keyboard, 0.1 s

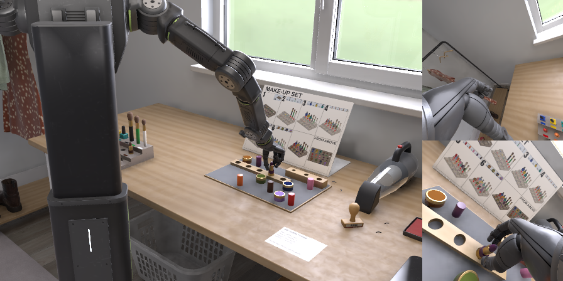R 225 694 1527, 1 100 -1, 77 0 63, 28, tips 12 19 105, 20 59 105, 5 59 105, -8 33 55, -18 33 50. L -489 160 1830, 0 100 0, 13 0 -99, 81, tips 13 10 103, 18 -89 104, 3 -90 105, -11 -90 102, -24 -88 86. Base. Camera 1511, 0 36 93, 100 0 0

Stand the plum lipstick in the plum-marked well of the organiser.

R> x8 thumb 0 2 0 index 0 -3 0 middle 0 -2 0
